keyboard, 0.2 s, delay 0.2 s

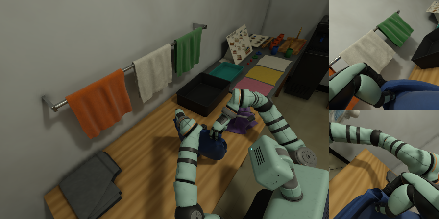R 177 612 451, -11 99 -7, -85 -14 -52, 7, tips 9 25 104, 19 42 105, 4 46 108. L 16 611 584, -16 87 47, 29 50 -82, 2, tips 15 -24 105, 18 -39 104, 6 -39 104. Base. Camera 1644, -6 68 73, 100 9 0

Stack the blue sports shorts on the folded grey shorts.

R> a18 r9 w10 e1 j1 x6 L> a15 r10 w12 i2 e2 x2
